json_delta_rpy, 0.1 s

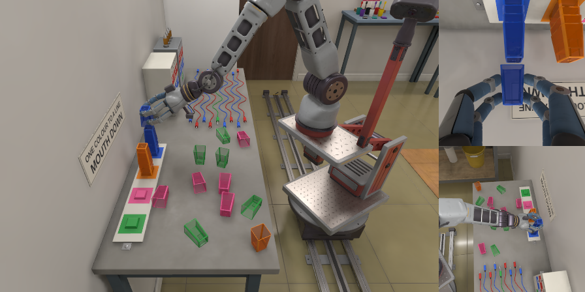R 952 -181 183, 79 -41 -46, 46 89 -1, 33, tips 19 -23 147, 18 26 147, -18 23 147, -18 -22 147. Base. Camera 1152 667 680, -39 -69 -61, -87 50 0

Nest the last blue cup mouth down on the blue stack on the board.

{"arm": {"position": {"x": 0.1, "y": 1.0, "z": -2.4}, "grip": 0.15}}
